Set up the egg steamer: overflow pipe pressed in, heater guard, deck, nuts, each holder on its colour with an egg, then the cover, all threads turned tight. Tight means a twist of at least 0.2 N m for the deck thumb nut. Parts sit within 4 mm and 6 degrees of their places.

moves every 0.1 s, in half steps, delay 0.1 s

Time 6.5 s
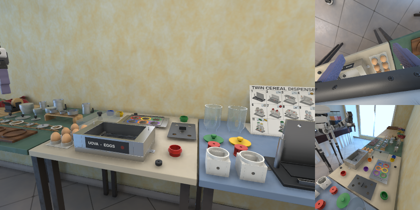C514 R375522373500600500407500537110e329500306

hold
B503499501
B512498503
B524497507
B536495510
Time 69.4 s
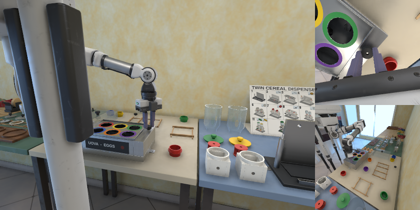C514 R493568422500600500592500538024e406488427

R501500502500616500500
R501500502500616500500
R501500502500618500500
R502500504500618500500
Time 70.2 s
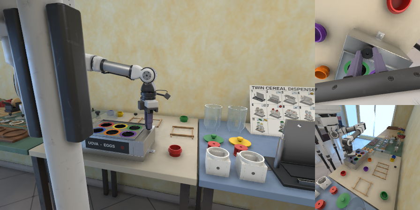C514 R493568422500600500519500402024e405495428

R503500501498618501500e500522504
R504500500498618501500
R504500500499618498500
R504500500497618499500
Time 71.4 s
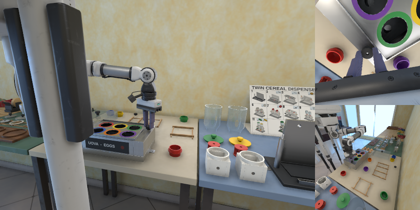C514 R493569423500600500438500579024e404502428

R500500500498616501500
R500500500498578501500
R500500500500530500500
R500500500500506500500
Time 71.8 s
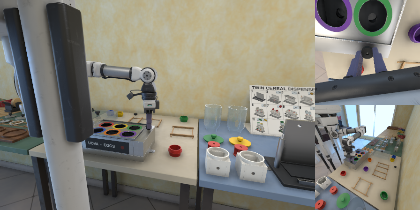C514 R494569422500600500491500600024e404503429

hold
R500500500500500500511
hold
hold
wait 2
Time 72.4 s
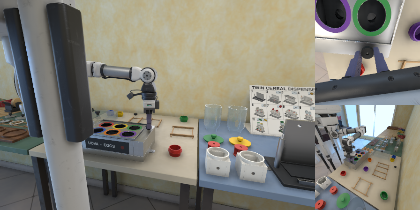C514 R494569422500600500491500600035e404503429

hold
R500500500500498500500
R500500500500464500500e500502500
R500500500500422500500
R500498500500400500500
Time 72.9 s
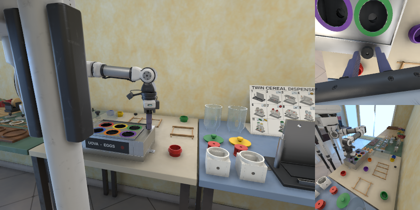C514 R494569422500600500472500596035e404503428

R500498500500396500500
R500500500500394500500e500498500
R500500500500394500500
R500500500500394500500
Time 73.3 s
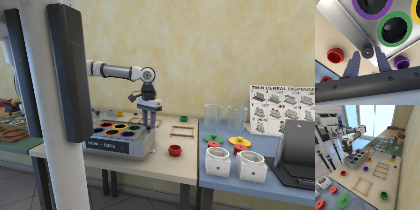C514 R494568422500600500412500547035e404502428

R500500500500396500500
R500500500500396500500
R500500500500394500500
R500500500500394500500
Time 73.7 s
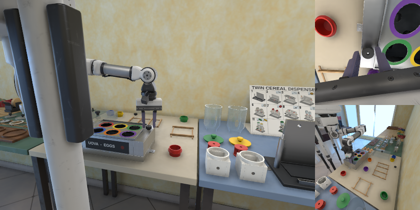C514 R494568422500600500404500471035e404499428

R500500500500394500500
R500500500500394500500e500498500
R500500500500398500500
R500500500500432500500
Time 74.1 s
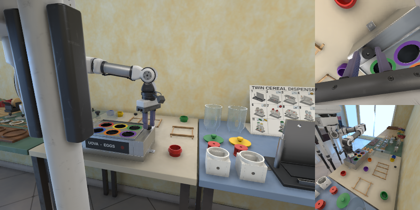C514 R494568422500600500454500411035e405498428

R500500500500472500500
hold
hold
R500500500500502500465
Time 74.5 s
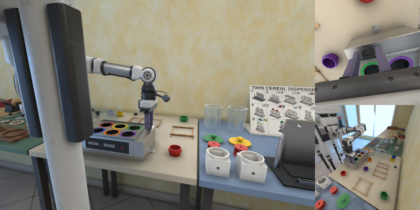C514 R494568422500600500475500403035e405497428

hold
hold
hold
hold
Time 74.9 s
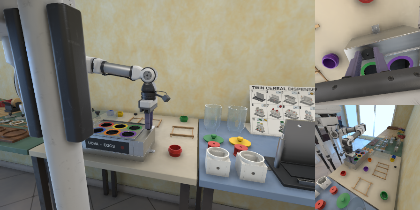C514 R494568422500600500474500403026e405497428

hold
R500500500500502500500
R500500500500532500500
R500500500500572500500
R500500500500594500500
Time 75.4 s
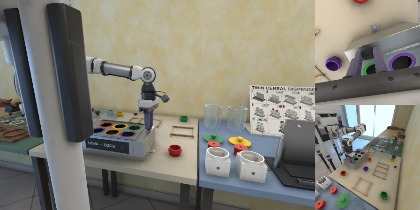C514 R493568422500600500450500413026e405498428

R501500502500598500500
R501500502500598500500
R501500502500596500500
R501500502500596500500
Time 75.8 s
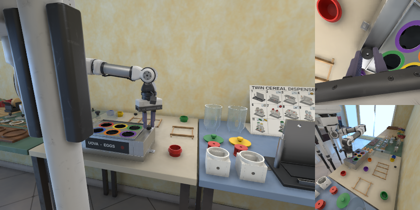C514 R493569422500600500405500470026e404500428

R501500502500598500500
R501500502500598500500
R501500502500596500500
R501500502498576501500
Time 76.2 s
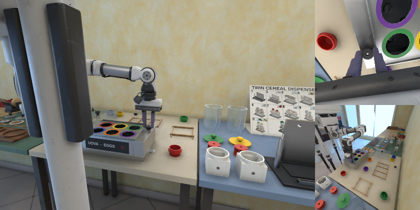C514 R493569422500600501409500541026e404501428

R503500501498550501500
R504500503500538500500
R504500503500534500500
R504500503501534497500
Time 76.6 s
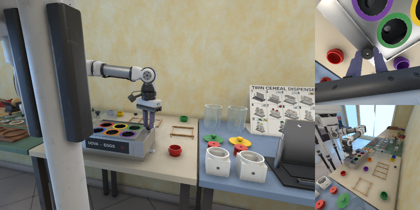C514 R493569422499600500427500568026e404502429

R503500501501534497500
R503500501499524498500
hold
hold
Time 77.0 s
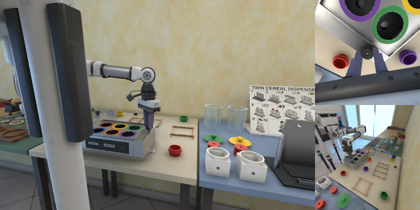C514 R493569422499600500439500579026e404502428

R500500500500500500500
hold
hold
hold
R500500500500500500519
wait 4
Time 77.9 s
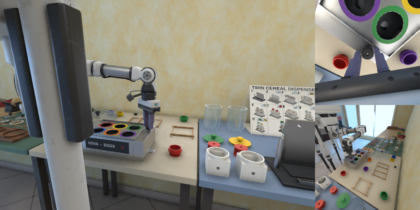C514 R493569422499600500439500579044e404502428

hold
hold
R501488502
R501468506502498499500
R491456525502490499500
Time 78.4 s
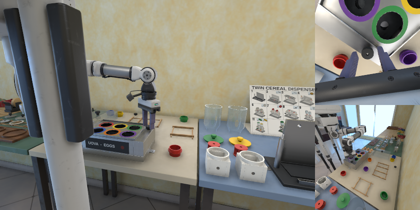C514 R493567423500600500439500579045e404500428

R477456555500482500500
R467468579500478500500
R460484591500476500500
R457498598500478500500
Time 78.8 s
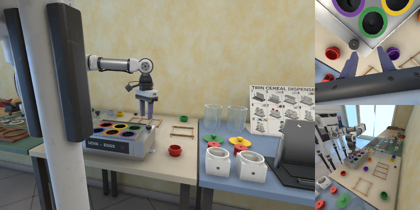C514 R488558436500600500429500570045e398497425

R458504600500480500500
R458510600500480500500
R459514597500480500500
R459518597502480499500
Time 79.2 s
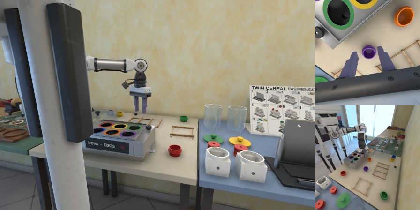C514 R478560457500600499418500558045e395500424

R459520597502480499500
R459522597503480501500
R461524596501480502500
R462528595500480500500
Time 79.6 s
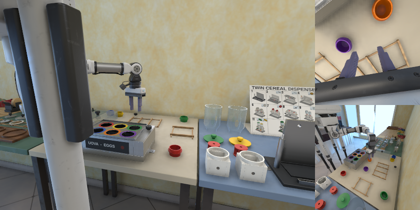C514 R469564479500600500410500544045e397503425

R461532593502480499500
R461536593503480501500
R461540593503480501500
R465546587502480499500
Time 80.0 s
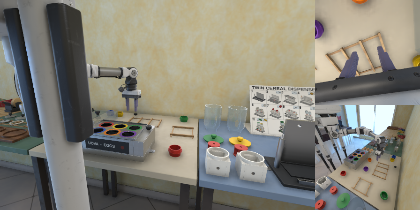C514 R460571499500600500405500530045e405509429

R468550580502480499500
R477550560503482501500
R488546536503486501500
R496530518501492502500
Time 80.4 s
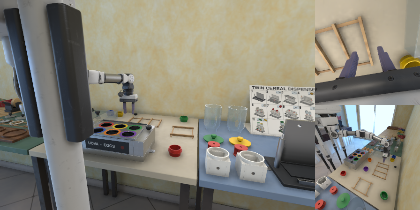C514 R453582514501600500401501516045e416515433

R499512507501496502500
hold
hold
hold
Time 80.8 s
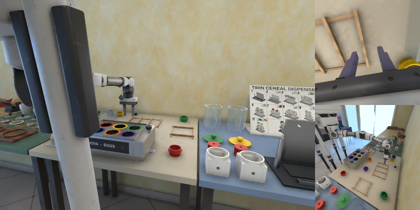C514 R453585515500600500401500514045e417516433

B505500500
B518500500
B534500500
B546500500
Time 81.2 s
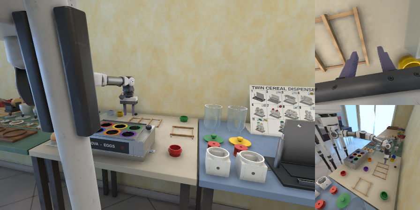C514 R454584520500600501401500514045e419516440

B551500500
B549500500
B541500499
B527501499
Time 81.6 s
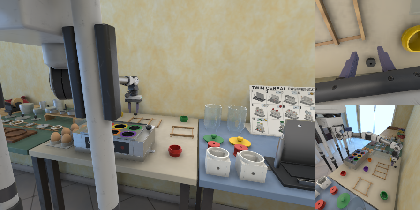C514 R459585541500600500401500514045e424516461

hold
hold
hold
hold
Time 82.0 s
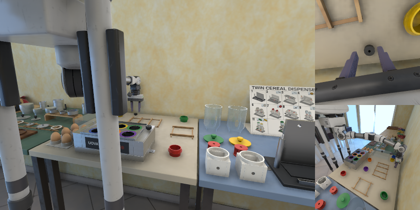C514 R460584545500600500401500514045e424516463

hold
hold
hold
hold
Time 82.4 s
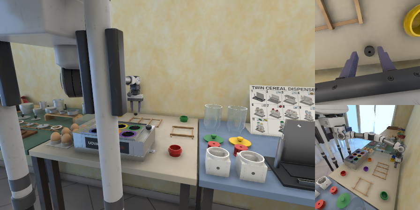C514 R460585545500600500401500514045e424516463

hold
hold
R498496505
R498492510
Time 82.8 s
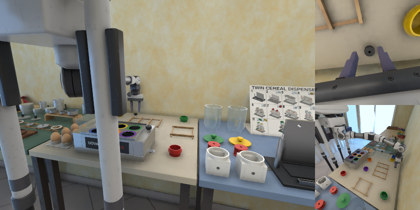C514 R460585545500600500401500514045e425516463

R499498512500498500500
R498506510
R498508505
hold
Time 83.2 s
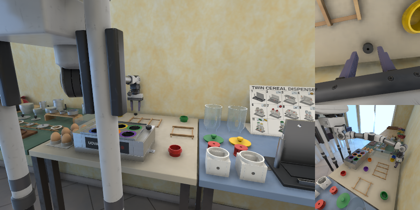C514 R460585547500600500401500513045e428516464

hold
hold
R498512501
R498524501
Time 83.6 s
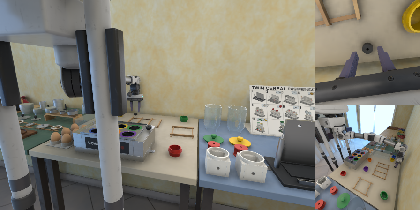C514 R460586548500600500401500513045e428517464

R501530502
R502526499
R500516500
hold
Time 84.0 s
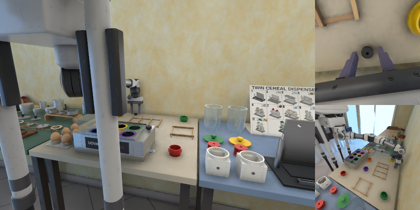C514 R460591548500600500401500513045e429520464

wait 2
R502500499500500500460
R500500500500500500460
R500500500500500500460
R500500500500500500461
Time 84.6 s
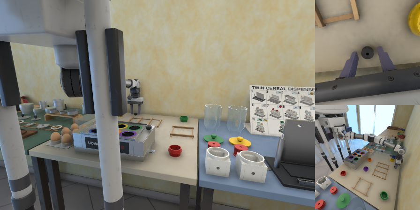C514 R460591548500600500401500513032e429520464

hold
hold
R499488498500492500500
R496468493500480500500
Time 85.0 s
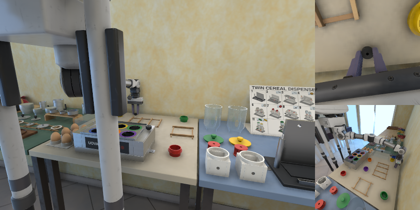C514 R460591548500600500401500512024e429519464

R488450482500462500500
R476440463499444498500
R467438447499432498500
R461444435499428498500
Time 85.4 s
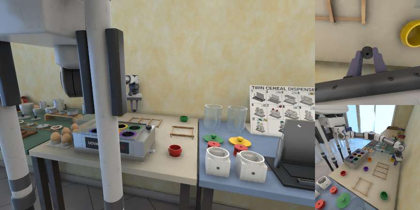C514 R456580542500600501402500479024e414512460

R454452427497426499500
R451458422497426499500
R449464418498426501500
R449466416498426501500
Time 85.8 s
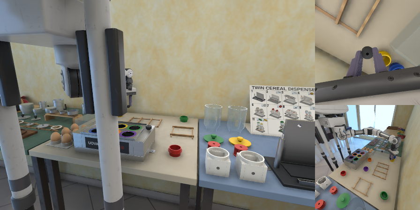C514 R446570526500600501428501430024e394504449

R448468415499426498500
R447472413499426498500
R447476413497426499500
R447478413497426499500
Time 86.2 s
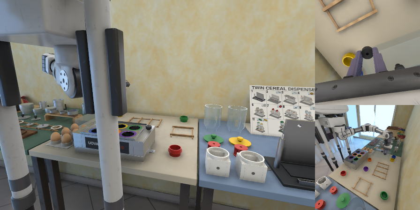C514 R435563507500600501476501403024e378497434

R447480413499426498500
R445482414500426500500
R447484413497426499500
R448486415497426499500
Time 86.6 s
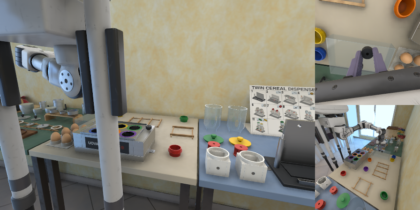C514 R423559488500600501531501405024e366491415

R449490416500426500500
R449492416500426500500e471484402
R450494420497426499500e478482403
R453498425497426499500e487478407
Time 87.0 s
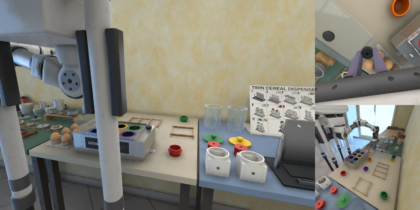C514 R412556469500600501577500436024e360486393

R455502429498428501500e491482412
R458506434500428500500
R467514447500432500500
R477520462498438501500
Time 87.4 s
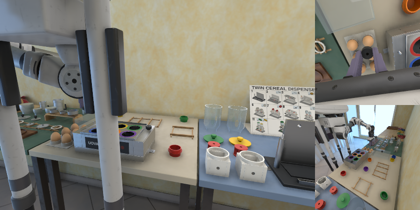C514 R403557454500600501599500486024e359483375

R487518480498454501500
R494510492500478500500
R499502498
hold
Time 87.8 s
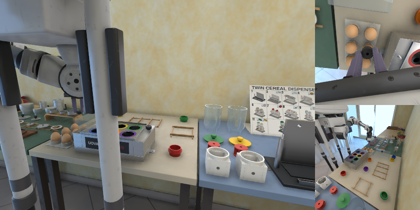C514 R400560450500600500599500514024e359482372

hold
B499498500
B498491500
B496482500
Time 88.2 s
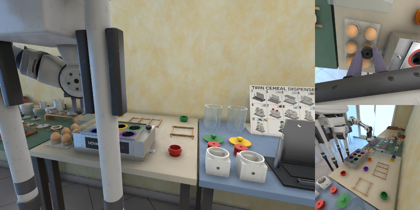C514 R402560450500600500599500513024e361482372

B494474500
B493468500
B492465500
B492466500
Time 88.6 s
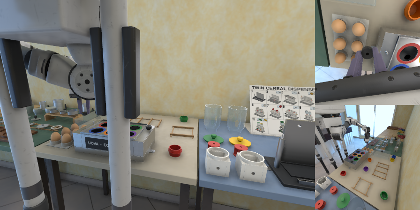C514 R414560444500600500599500513024e373482366

B493470500
B495476500
B497485500
hold
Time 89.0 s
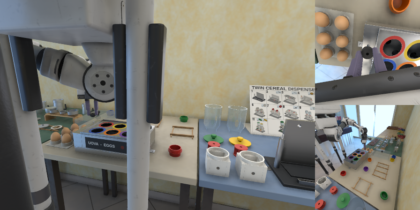C514 R424560439500600500599500513024e383482361

hold
hold
hold
hold
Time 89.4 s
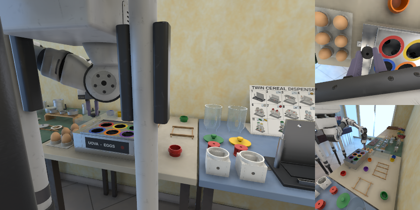C514 R424560439500600500599500513024e383482361

hold
hold
R500502500
R500506500
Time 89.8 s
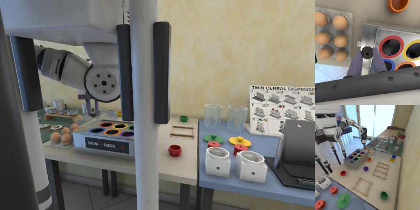C514 R424560439500600500599500513024e383482361

R500510500
R499512498
R499512498
R499512498
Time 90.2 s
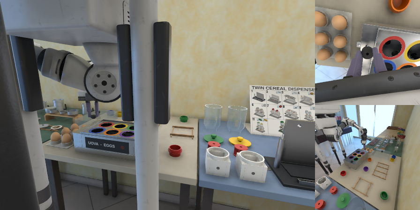C514 R424563439500600500599500513024e382483361

R502512499
R502510499
R500510500
R500512500
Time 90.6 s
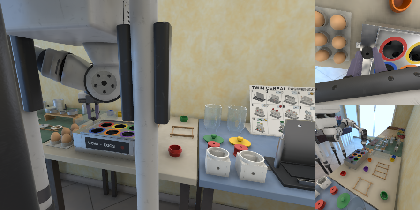C514 R424565439500600500599500513024e382484362

R500512500
R500512500
R500510500
R500506500
